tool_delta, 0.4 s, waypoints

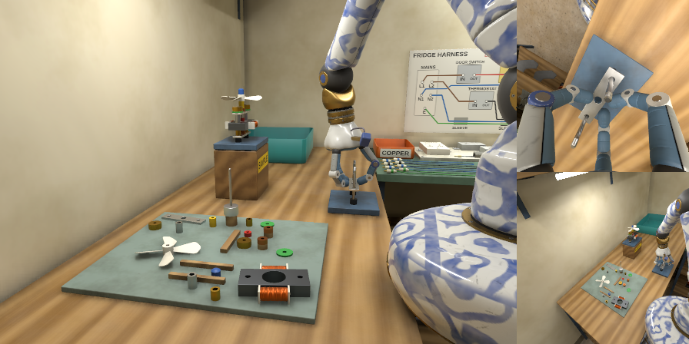R 211 240 845, 16 99 -3, -96 16 22, 21, tips 0 -24 133, 13 9 130, -13 9 130. Base. Camera 290, 0 24 97, 100 1 0

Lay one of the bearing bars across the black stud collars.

R500503521500500500486t500505497i499497499m501497499 B500500500
